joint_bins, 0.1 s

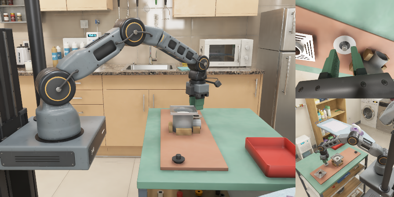R joints -29 52 67 0 62 0, 565 284 83, -1 0 -100, 48 -88 0, 28. Torso joints 530. Base. Camera 387 -820 399, -3 97 -25, 100 3 -1

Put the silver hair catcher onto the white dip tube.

128 130 128 128 126 128 76 128 128 128 128
